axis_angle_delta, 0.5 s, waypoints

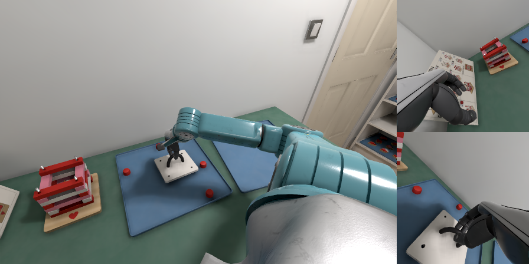R 456 -463 75, 0 0 -100, 85 -53 0, 8, tips 15 34 125, 24 57 126, 6 57 126. L 483 69 225, 0 0 -100, -99 16 0, 50, tips 15 -14 124, 21 -79 125, 4 -79 125. Base. Head -59 37. Camera 120 -75 559, 41 -68 -60, -86 -52 0

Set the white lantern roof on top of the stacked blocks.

right position: 3.2 2.9 6.4; gripper: 0.0; thumb: 0.0 0.8 -0.2; index: -0.1 -0.4 -0.2; middle: 0.1 -0.4 -0.2
left position: 0.0 0.0 0.0; gripper: 5.0; thumb: 0.0 0.0 0.0; index: 0.0 0.0 0.0; middle: 0.0 0.0 0.0
base: 0.0 0.0 0.0
head: 0.2 0.0
